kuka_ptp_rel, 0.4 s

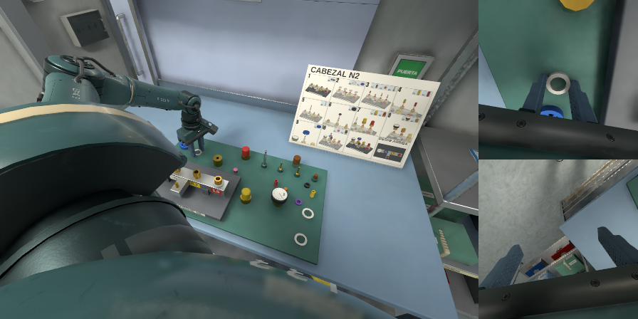R joints 117 56 -95 121 -68 97 -114, 358 -214 330, 0 0 -100, 0 100 0, 110. L joints 76 82 -109 76 -84 59 -89, 355 590 22, -1 1 -100, -99 -14 1, 33. Torso joints 494. Base. Head 47 46. Camera 84 59 563, 47 51 -72, 73 -68 0

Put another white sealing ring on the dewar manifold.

R: PTP_REL {A1 0.02, A2 0.06, A3 0.01, A4 0.06, A5 0.01, A6 0.00, A7 0.01}
L: PTP_REL {A1 3.18, A2 5.86, A3 2.64, A4 10.45, A5 -5.16, A6 5.25, A7 5.79}
L: GRIP(22.7)
